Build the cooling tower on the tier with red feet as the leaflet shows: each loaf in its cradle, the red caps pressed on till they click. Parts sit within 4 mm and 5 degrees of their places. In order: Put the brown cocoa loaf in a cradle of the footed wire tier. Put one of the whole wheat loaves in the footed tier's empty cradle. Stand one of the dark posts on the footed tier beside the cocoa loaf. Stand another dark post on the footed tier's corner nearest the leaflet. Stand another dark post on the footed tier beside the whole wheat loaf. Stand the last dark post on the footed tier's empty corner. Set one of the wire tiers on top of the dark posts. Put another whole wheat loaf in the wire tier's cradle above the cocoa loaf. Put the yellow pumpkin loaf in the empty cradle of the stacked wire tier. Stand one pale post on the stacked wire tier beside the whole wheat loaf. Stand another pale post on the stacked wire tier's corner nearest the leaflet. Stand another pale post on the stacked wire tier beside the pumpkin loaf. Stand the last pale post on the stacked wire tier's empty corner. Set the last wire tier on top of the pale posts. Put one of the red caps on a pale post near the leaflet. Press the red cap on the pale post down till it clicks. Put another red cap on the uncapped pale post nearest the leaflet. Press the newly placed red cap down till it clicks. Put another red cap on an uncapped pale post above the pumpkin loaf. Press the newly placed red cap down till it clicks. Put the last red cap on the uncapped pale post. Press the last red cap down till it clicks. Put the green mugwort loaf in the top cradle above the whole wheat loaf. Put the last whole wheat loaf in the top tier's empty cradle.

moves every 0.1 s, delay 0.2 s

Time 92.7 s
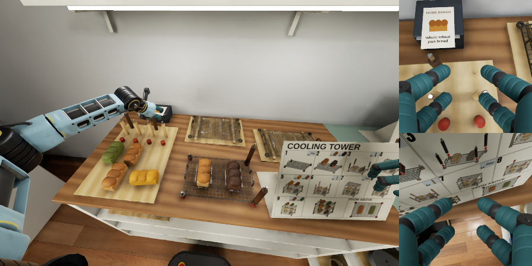C544 R627586293506598516595500469027t519478631i519521631m481521631r481479631e624569216 L439602395510577563599499485032t519524631i519476631m481476631r481524631e396555293 E506544

L483501514501496500500
L490500508
L495499504
hold
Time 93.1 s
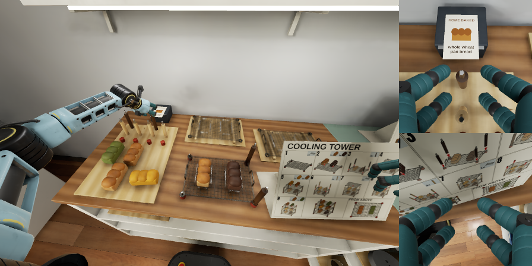C544 R627586293506598516595500469027t519478631i519521631m481521631r481479631e624569216 L432603402507577564599500489032t519524631i519476631m481476631r481524631e399556295 E506544

hold
hold
L500518499
L500535499
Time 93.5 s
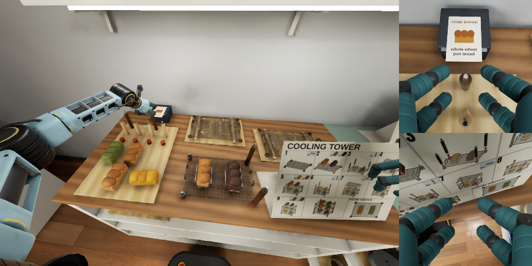C544 R627586293506598516595500469027t519478631i519521631m481521631r481479631e624569216 L431603403507577564599500490032t519524631i519476631m481476631r481524631e399556296 E506544

L500548499
L500548499
L499539499e508512505
L499528499
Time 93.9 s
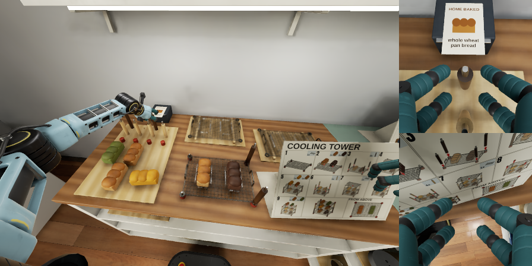C544 R627586293506598516595500469027t519478631i519521631m481521631r481479631e624569216 L431617403507577564599500490032t519524631i519476631m481476631r481524631e401561296 E506544

L499515499
hold
hold
hold
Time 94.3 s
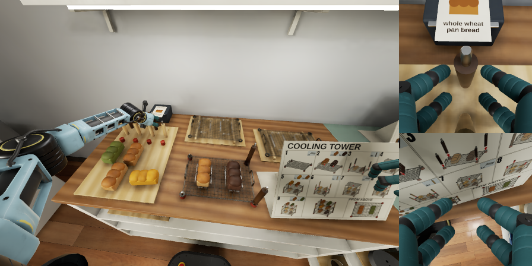C544 R627586293506598516595500469027t519478631i519521631m481521631r481479631e624569216 L431624403507577564599500490032t519524631i519476631m481476631r481524631e403563297 E506544

hold
L500499498t500489500i500512500m500511500r500489500
L500498498t500497500i500506499m500506499r500494499
Lt500497500i500503500m500504500r500497500
Lt500496500i500505500m500505500r500495500
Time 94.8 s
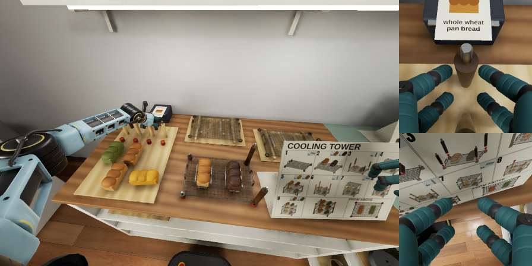C544 R627586293506598516595500469027t519478631i519521631m481521631r481479631e624569216 L431624403507577564599500490020t519518631i519482631m481482631r481518631e402563297 E506544

Lt500496500i500504500r500496500
Lt500495500i500505500r500496500
Lt500496499i500507498m500506498r500495498
Lt500491496i500515494m500513494r500487495
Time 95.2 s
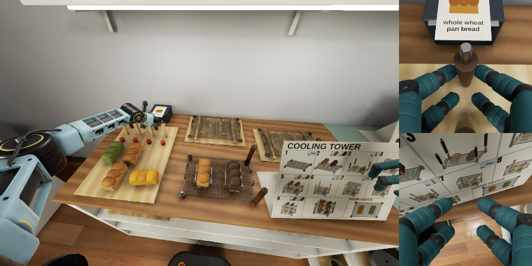C544 R627586293506598516595500469027t519478631i519521631m481521631r481479631e624569216 L431624403507577564599500490017t519516631i519483631m481486631r481514631e402563297 E506544

Lt500487494i500522489m500518490r500482491
L500497499i500520490m500513493r500487493
L500486499t500487495i500521491m500511495r500489495
L499472498t500486494i500522490m500512494r500488494
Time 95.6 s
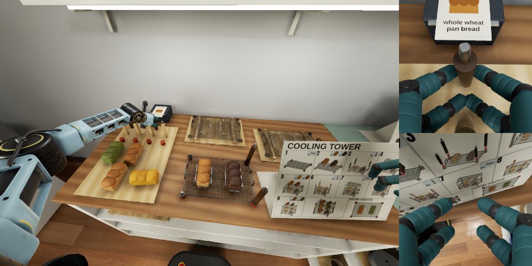C544 R627586293506598516595500469027t519478631i519521631m481521631r481479631e624569216 L431624403507577564599500490014t519515630i519485631m481495627r481506627e402563297 E506544

L500455498t500485494i500523489m500513494r500487494
L501443496
L506439489
L512443479t500486495i500522490m500512494r500488494
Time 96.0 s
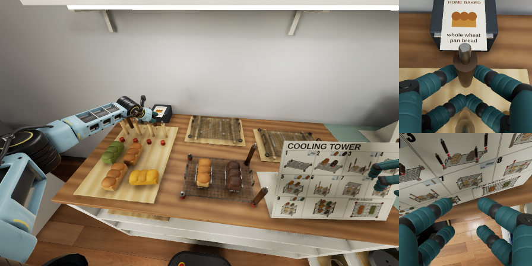C544 R627586293506598516595500469027t519478631i519521631m481521631r481479631e624569216 L431611402507577564599500490014t519515630i519485631m481495628r481506628e400558296 E506544

L519459466
L526476454t500487495i500521491m500511495r500489495
L531495447t500488495i500520491m500510495r500490495
L533507445i500519492m500509496r500491496
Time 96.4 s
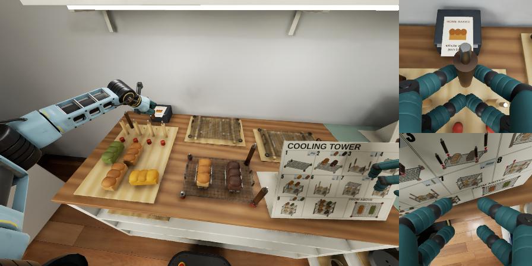C544 R627586293506598516595500469027t519478631i519521631m481521631r481479631e624569216 L437595392506576564599500490014t519515631i519485631m481495628r481506628e394553291 E506544

L535515446t500489496
L538519449i500518492m500508496r500492496
L542520452e503503503
L545521455i500518493
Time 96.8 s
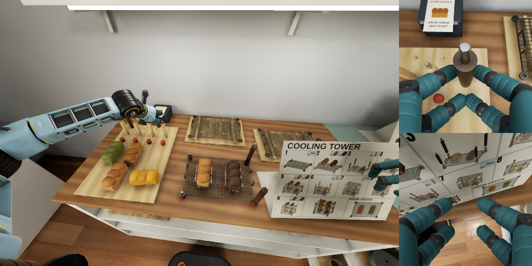C544 R627586293506598516595500469027t519478631i519521631m481521631r481479631e624569217 L449599374506576565600500490014t519515631i519485631m481495628r481506628e389554286 E506544

L548523459t500490496m500507496
L549523463
L548522468
L545520474
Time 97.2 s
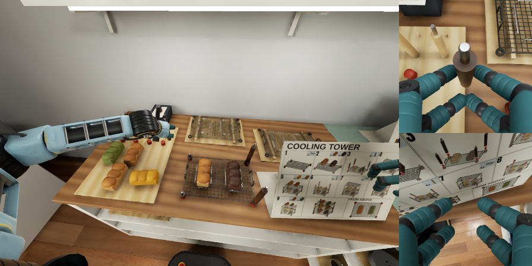C544 R627586293506598516595500469027t519478631i519521631m481521631r481479631e624569217 L465607360506576564599500490014t519515631i519485631m481494628r481506628e393556291 E506544

L537516480
L529512485e521507515
L519508490e517503511
L511505493
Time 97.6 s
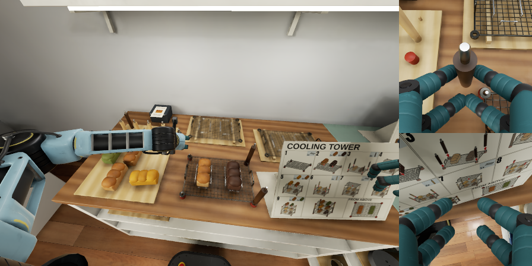C544 R627586293506598516595500469027t519478631i519521631m481521631r481479631e624569216 L479613352506577564599500490014t519515631i519485631m481494628r481506628e402560297 E506544

L505502497
L501501498
hold
hold
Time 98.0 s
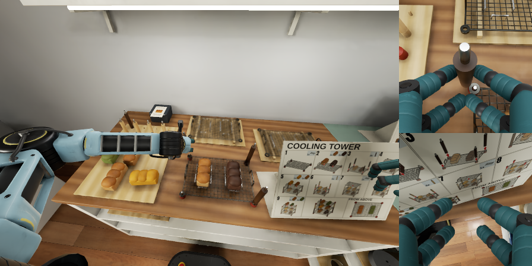C544 R627586293506598516595500469027t519478631i519521631m481521631r481479631e624569217 L482614351506577564599500490014t519515631i519485631m481494628r481506628e405560299 E506544

hold
L501499498
L503499496
L504500495
L505500495501500501500
L505500495
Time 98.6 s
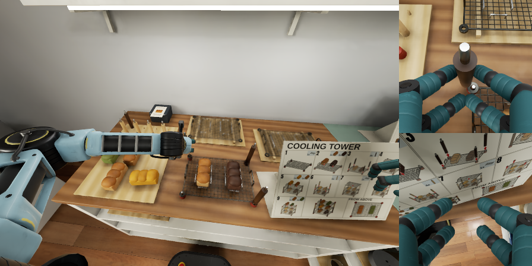C544 R627586293506598516595500469027t519478631i519521631m481521631r481479631e624569217 L483614350507577564599500490014t519515631i519485631m481494628r481506628e406560300 E506544

L505499495
L505499495
L505499495
L503501497
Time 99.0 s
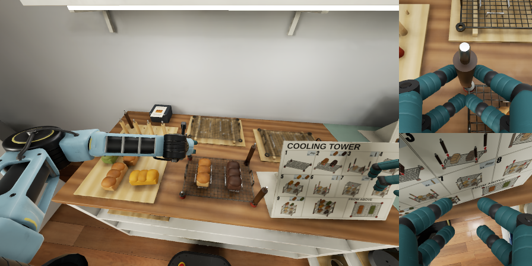C544 R627586293506598516595500469027t519478631i519521631m481521631r481479631e624569217 L486614349506576564599501490014t519515631i519485631m481494628r481506628e407561301 E506544

L501502498
L499504499
L499504499
L499505499
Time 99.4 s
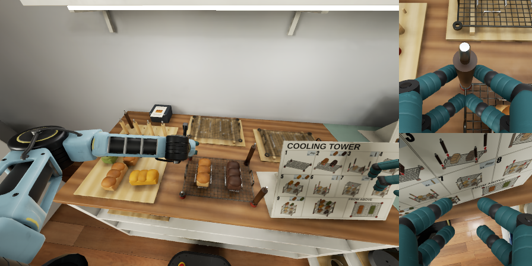C544 R627586293506598516595500469027t519478631i519521631m481521631r481479631e624569217 L487615348506576564599501490014t519515631i519485631m481494628r481506628e408561301 E506544

L499505499
L499505499
L499505499
L499506499
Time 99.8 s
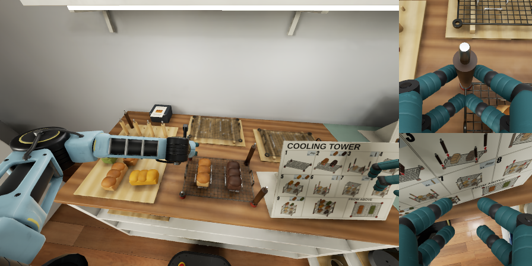C544 R627586293506598516595500469027t519478631i519521631m481521631r481479631e624569217 L487617348506576564599501490014t519515631i519485631m481494628r481506628e409562301 E506544

L499506499
L499506499
L499505499
L499504499
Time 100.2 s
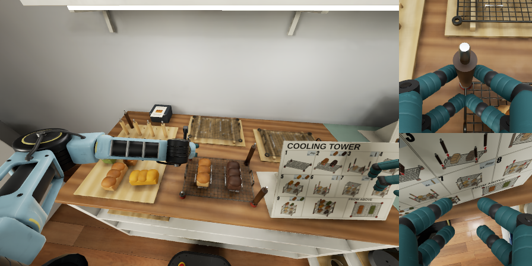C544 R627586293506598516595500469027t519478631i519521631m481521631r481479631e624569217 L487619348506576564599501490014t519515631i519485631m481494628r481506628e409563301 E506544

hold
hold
hold
hold
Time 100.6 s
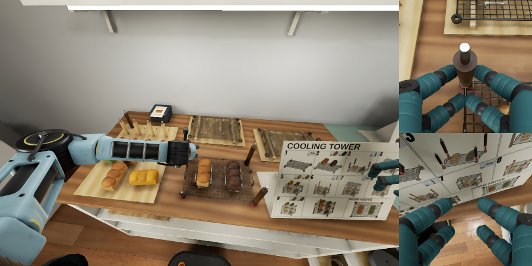C544 R627586293506598516595500469027t519478631i519521631m481521631r481479631e624569217 L487620348506576564599501490014t519515631i519485631m481494628r481506628e409564301 E506544

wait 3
L498500499t500494498i500511496m500505498r500496498
L498501499t500499500i500502500m500501500r500499500
Lt500502500i500498500m500498500r500502500
L499501499t500504500i500496500m500496500r500504500
Lt500508500i500492500m500489501r500510501
L499498499t500508500i500492500m500487502r500513502
L499486499t500504500i500495500m500488502r500512502
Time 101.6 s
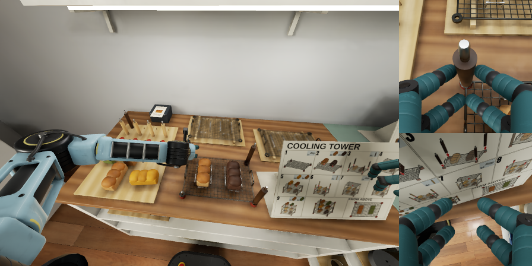C544 R627586293506598516595500469027t519478631i519521631m481521631r481479631e624569217 L486621348506576564599501490021t519519631i519481631m481491628r481509628e409564301 E506544

L499472499m500492501r500508501
L498455501m500495501r500505501
L495444504m500497501
L487442511
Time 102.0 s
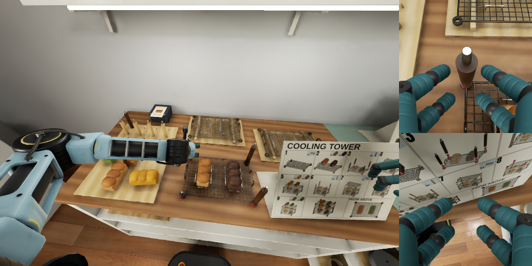C544 R627586293506598516595500469027t519478631i519521631m481521631r481479631e624569217 L486615348506576564599501490033t519524631i519475632m481478630r481522630e408561301 E506544

L478448519501500500500
L467466530m500499500r500501500
L459483538502500500500e477492485
L453497542502499500500e477497484
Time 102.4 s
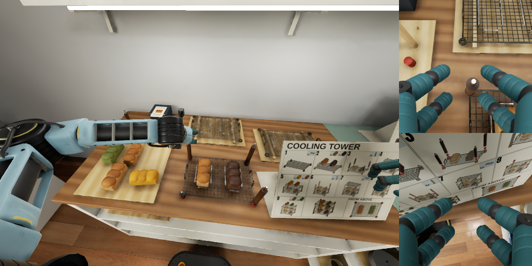C544 R627586293505598516595500469027t519478631i519521631m481521631r481479631e624569217 L482596353506576565599501490033t519524631i519475632m481476631r481524631e403553299 E506544

L450503542503500500500e478500483
L448506541503500500500
L447507539503500499500
L446507537
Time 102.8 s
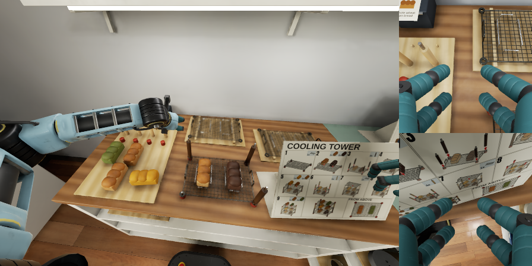C544 R627586293506598516595500469027t519478631i519521631m481521631r481479631e624569217 L466595367506575566599501490033t519524631i519475632m481476631r481524631e395553292 E506544

L445507536503500499500
L444507535
L443507533503500500500
L442506531
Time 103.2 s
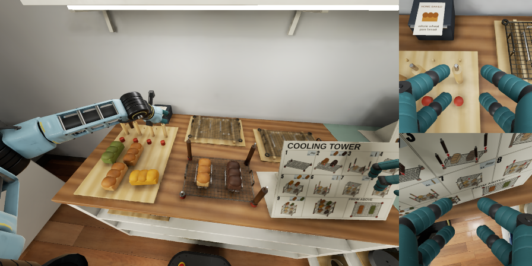C544 R627586293506598516595500469027t519478631i519521631m481521631r481479631e624569217 L448597381507573568599500489033t519524631i519475632m481476631r481524631e391554288 E506544

L442506529503499500500
L441507527
L440507526503500500500e500500501
L439506524e502501502
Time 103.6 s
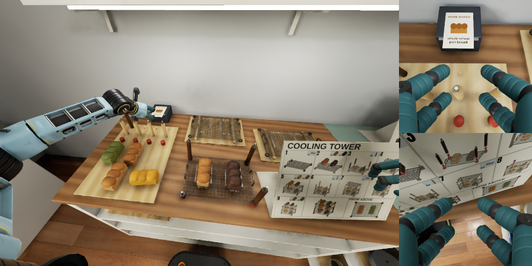C544 R627586293506598516595500469027t519478631i519521631m481521631r481479631e624569217 L428599392507572570599500490033t519524631i519475632m481476631r481524631e389556286 E506544

L439506523503500500500
L443505520
L448506518502499500500
L457504514
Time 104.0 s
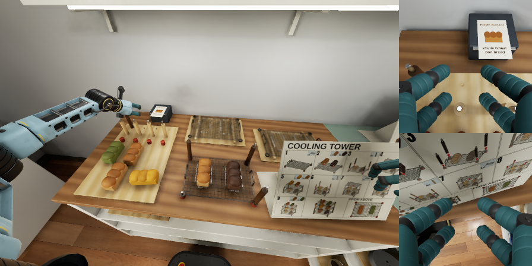C544 R627586293506598517595500469027t519478631i519521631m481521631r481479631e624569217 L408602401508570571599500489033t519524631i519475632m481476631r481524631e390557287 E506544

L467504510502500500500
L478503506
L487502504
L494501502
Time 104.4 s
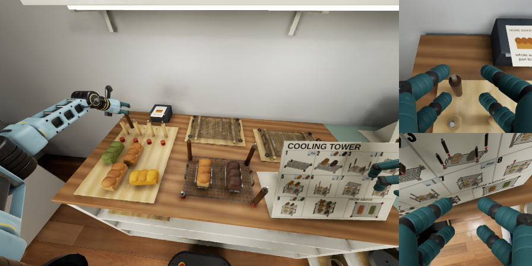C544 R627586293506598516595500469027t519478631i519521631m481521631r481479631e624569216 L393603406508568572599500489033t519524631i519475632m481476631r481524631e393559290 E506544

hold
L499499499
hold
hold
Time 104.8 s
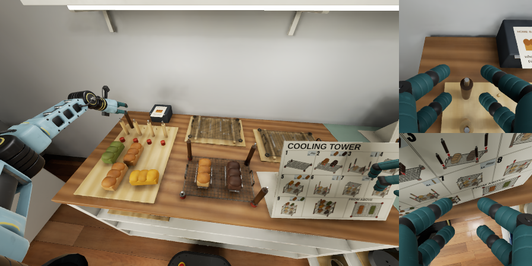C544 R627586293506598516595500469027t519478631i519521631m481521631r481479631e624569216 L391604407508568573599500489033t519524631i519475632m481476631r481524631e394559291 E506544

hold
hold
L501499498
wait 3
L501517499
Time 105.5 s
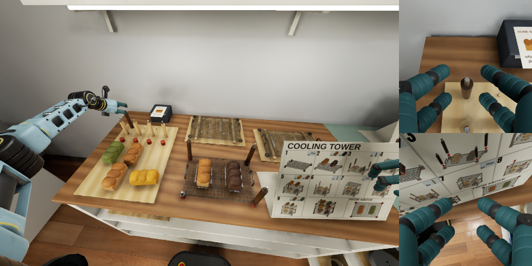C544 R627586293506598516595500469027t519478631i519521631m481521631r481479631e624569216 L391604407508568573599500490033t519524631i519475632m481476631r481524631e394559291 E506544

L501534499
L501547499
L501548498
L500539498
